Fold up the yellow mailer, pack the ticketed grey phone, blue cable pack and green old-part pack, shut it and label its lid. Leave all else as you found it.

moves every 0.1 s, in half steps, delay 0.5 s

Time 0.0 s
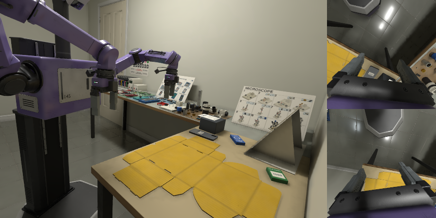C513 R449541414500600500533500594094e393458358 L515536504500600500533500594094e454479562

hold
R500496500 L500496500
R500488500e500490500 L500488500e500488500
R500476500e500476500 L500476500e500476500
R500464500e502462499 L500464500e500462500
R500452500e500452500 L500452500e500454500
R500442500e496448501 L500440500e499446498
R500440500e496446501 L500438500e497446499
R498442501e496448501 L497440499e497446499
R497448499e500450500 L498450501e500450500
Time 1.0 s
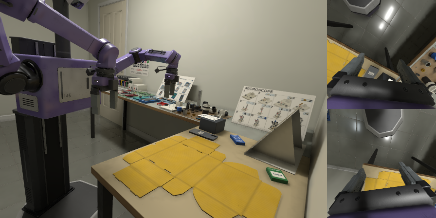C513 R449539414500600500533500594094e393457358 L515534504500600500533500594094e454477562

R500450500e500450500 L500450500e500450500
R500450500e500450500 L500450500e500450500
R500450500e500450500 L500450500e500450500
R500448500e500450500 L500450500e500448500
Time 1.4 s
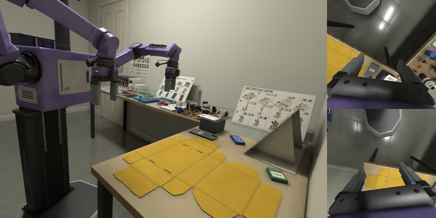C513 R449530414500600500533500594094e393448358 L515525504500600500533500594094e454469562

R499450498e500450500 L500452500e500450500
R500450500e500450500 L500450500e500450500
R500452500e500450500 L500452500e500452500
R500452500e500450500 L500450500e500450500
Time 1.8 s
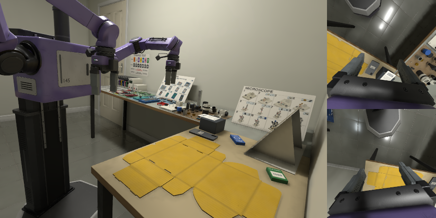C513 R449521414500600500533500594094e392439358 L515516504500600500533500594094e454460562

R500452500e500450500 L500450500e500450500
R500452500e500450500 L500450500e500450500
R500450500e500450500 L500450500e500450500
R500450500e500450500 L500452500e500450500
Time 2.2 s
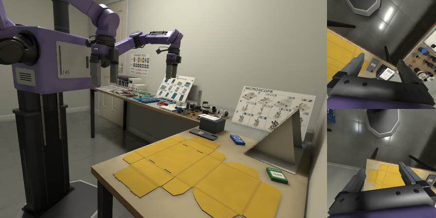C513 R449512414500600500533500594094e392430358 L515507504500600500533500594094e454451561

R500450500e500450500 L500450500e500450500
R500450500e500450500 L500450500e500452500
R500456500e502452499 L500456500e501454502
R499466498e506456498 L500466500e503458503
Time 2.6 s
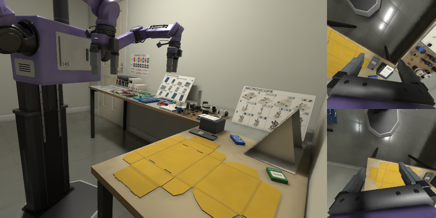C513 R449503414500600500533500594094e392422358 L515498504500600500533500594094e454442561

R499480498e506470498 L500480500e503472501
hold
hold
hold
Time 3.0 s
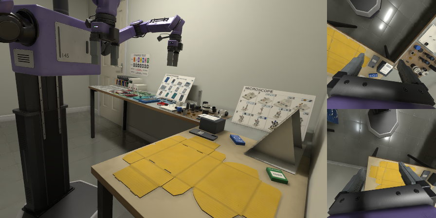C513 R449495414500600500533500594094e392413358 L515490504500600500533500594094e454434561

hold
hold
hold
B500500506
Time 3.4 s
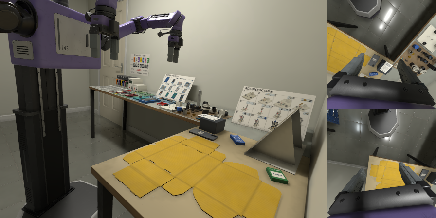C513 R449490414500600500533500594094e393407358 L515485504500600500533500594094e454428562

B500500516
B500500529
R500498504 L499500503 B500500541
L498500505 B500500552
B500500562
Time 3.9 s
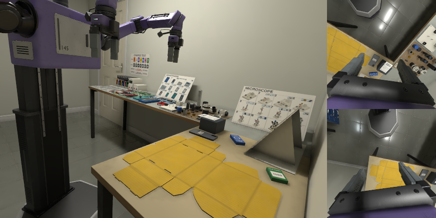C513 R449490414500600500533500594094e393407358 L515485504500600500533500594094e454428562

R501500502 B500500569
B500500576
L498498501 B500500581
B500500584
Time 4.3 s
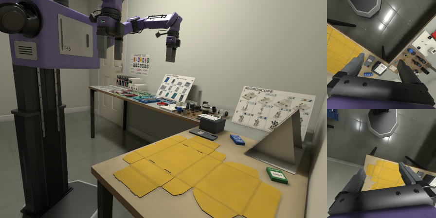C513 R453490420500600500525500597094e400407359 L511485515500600500525500597094e447428567

B500500585
L498500501 B500500584
R498500501 B500500582
B500500578
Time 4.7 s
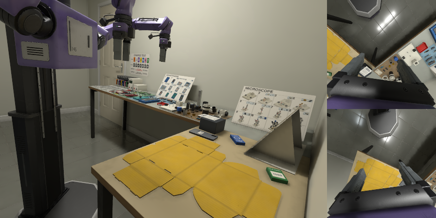C513 R460490437500600500505500600094e419407366 L497485542500600500506500600094e426428579

B500500572
B500500564
B500500554
R501498497 B500500544
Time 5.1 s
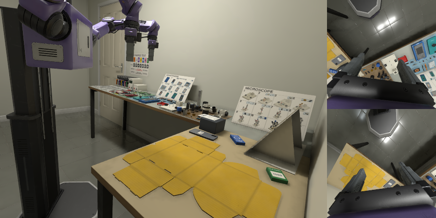C513 R463490458500600500482500598094e440407380 L475485569500600500482500598094e397428588

L503498497 B500500532
B500500520
R501500497 B501500508
R500500496 L503500497 B507500502
